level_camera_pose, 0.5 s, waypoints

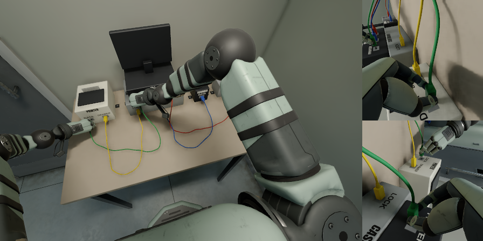R -186 531 459, -19 70 69, -96 0 -27, 4, tips 12 27 104, 13 50 105, 5 38 53, -8 37 47. L -428 622 391, -20 69 70, -96 1 -28, 4, tips 12 -27 104, 14 -50 105, 5 -38 53, -8 -36 47. Base. Head -17 56. Camera 665, 0 83 55, 100 0 0
R454633365481570569404500473004t500500500i500500500m500500500r500500500 L393656348480569570404501472004t500500500i500500500m500500500r500500500 B500500500 E500500

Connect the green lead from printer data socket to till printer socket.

R454633365481570569404500473000t503520492i503481492r500499500 L393655348480569570404501472000t503482493i502518492r500501501
